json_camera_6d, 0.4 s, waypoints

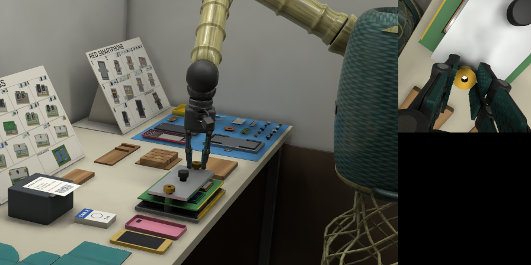R -6 74 1803, -7 96 28, -100 -6 -3, 25. Base. Camera 1494, 7 -95 -30
{"arm": {"position": [-0.006, 0.074, 1.803], "rotation": [0.009, 0.281, -0.960, -0.998, -0.061, -0.027], "gripper": 0.025}, "base": [0.000, 0.000, 0.000]}

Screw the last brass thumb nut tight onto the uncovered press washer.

{"arm": {"position": [-0.006, 0.074, 1.803], "rotation": [0.015, 0.281, -0.960, -0.998, -0.059, -0.033], "gripper": 0.036}, "base": [0.000, 0.000, 0.000]}
